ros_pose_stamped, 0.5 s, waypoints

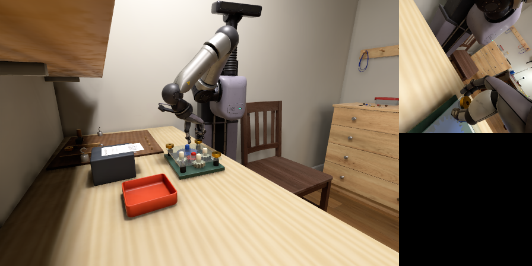R 290 -274 839, 0 0 -100, -36 93 0, 33, tips 12 17 104, 19 62 105, 5 64 105, -8 34 55. Base. Camera 945 -478 1043, -92 32 -25, 33 95 0
pose: {position: {x: 0.2903, y: -0.2742, z: 0.8390}, orientation: {x: -0.181, y: 0.984, z: 0.001, w: 0.000}}
gripper: {position: 0.0329}
thumb: {thumb_x: 0.0124, thumb_y: 0.0172, thumb_z: 0.1044}
index: {index_x: 0.0194, index_y: 0.0615, index_z: 0.1054}
middle: {middle_x: 0.0054, middle_y: 0.0639, middle_z: 0.1053}
ring: {ring_x: -0.0084, ring_y: 0.0342, ring_z: 0.0549}
base: {forward: 0.0000, left: 0.0000, turn_left: 0.000}

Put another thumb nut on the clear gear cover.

pose: {position: {x: 0.3180, y: -0.2436, z: 0.8383}, orientation: {x: -0.178, y: 0.984, z: -0.001, w: 0.002}}
gripper: {position: 0.0312}
thumb: {thumb_x: 0.0132, thumb_y: 0.0169, thumb_z: 0.1042}
index: {index_x: 0.0193, index_y: 0.0607, index_z: 0.1049}
middle: {middle_x: 0.0055, middle_y: 0.0615, middle_z: 0.1050}
ring: {ring_x: -0.0085, ring_y: 0.0343, ring_z: 0.0547}
base: {forward: -0.0007, left: -0.0001, turn_left: 0.000}
